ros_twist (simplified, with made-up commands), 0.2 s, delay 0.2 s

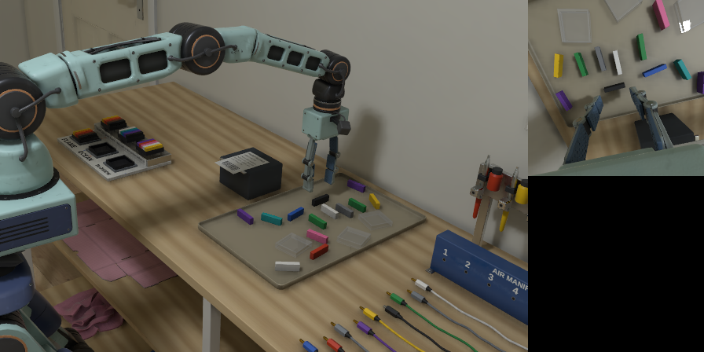R 732 -13 828, 0 0 -100, -100 -8 0, 60. Base. Camera -224 -1047 1533, 54 71 -45, 81 -58 6

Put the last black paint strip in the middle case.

twist: {linear: {x: 0.000, y: 0.000, z: 0.000}, angular: {x: 0.00, y: 0.01, z: 0.05}}
gripper: {position: 0.060}
cmd_vel: {linear: {x: 0.000, y: 0.000}, angular: {z: 0.00}}
